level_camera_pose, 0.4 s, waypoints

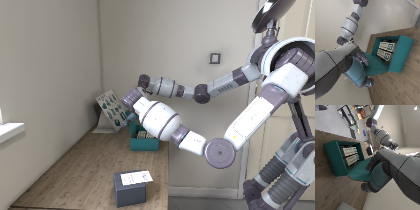R -149 378 1404, -51 78 -35, 41 -14 -90, 53, tips 21 18 153, 29 91 154, 6 92 155. L -156 379 1154, -50 78 38, -44 15 -88, 54, tips 21 -17 154, 30 -89 155, 6 -94 154. Base. Camera 1333, 0 24 97, 100 -1 0
R463594601449578465541486410053t500500500i500500500m500500500 L461595538450578538456515412054t500500500i500500500m500500500 B500500500

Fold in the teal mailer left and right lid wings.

R466593601443578476520485403050t500501500i501494500m500501500 L465594539445579528475516405050t500499500i500508500m500499500
